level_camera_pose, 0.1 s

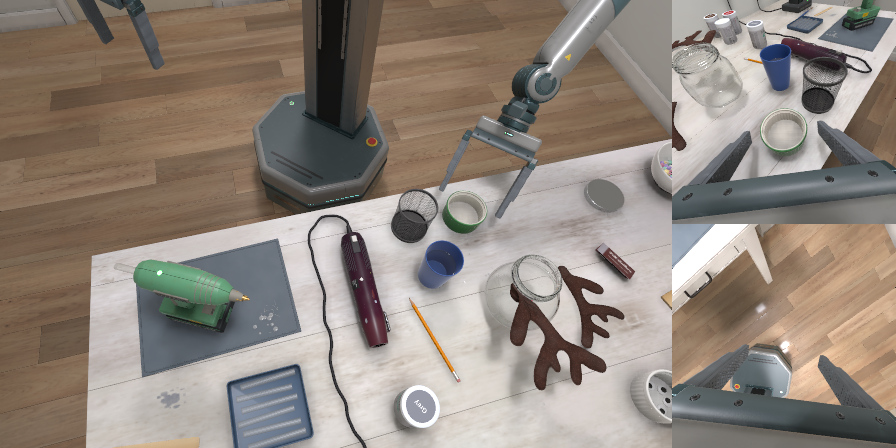R -396 553 688, 0 100 0, -86 0 51, 128. L 332 715 446, -35 71 -61, -87 0 49, 121. Camera 772, 4 88 46, 100 -5 0
R401638422500600500414500551128 L583679361465571439413500549121

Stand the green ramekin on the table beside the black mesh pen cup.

L586667367465571439413499549121
